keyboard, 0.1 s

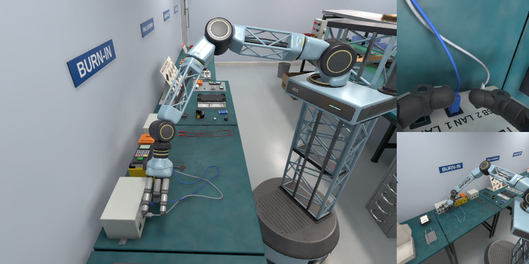R -172 698 576, -9 87 -49, 7 -48 -87, 16, tips 0 -22 157, 30 125 157, 0 17 160, -30 124 157. Base. Camera 756, -1 55 84, 100 2 0

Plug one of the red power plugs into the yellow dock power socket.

> d4 r10 w18 x2
